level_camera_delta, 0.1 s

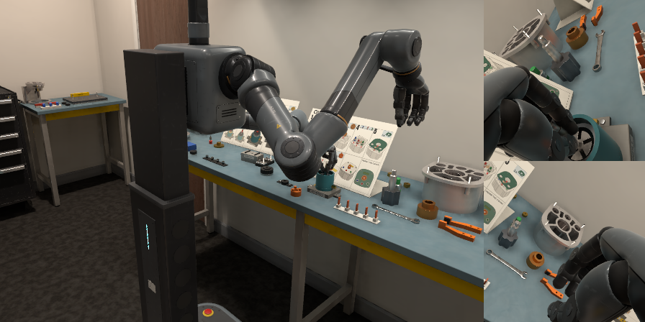R 434 234 997, 0 100 0, 74 0 68, 15, tips 17 31 124, 25 62 125, 6 62 125, -14 63 121. L 331 521 1386, 12 99 -6, -95 14 28, 0, tips 16 -37 123, 24 -53 125, 6 -54 124, -13 -42 57. Base. Camera 1443, 0 34 94, 100 -1 0

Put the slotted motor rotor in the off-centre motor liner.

R500500500500500500499t500500500i500500500r500500500 L500502500500499500516t500508501i501488500m500489501r500502506 B500500500
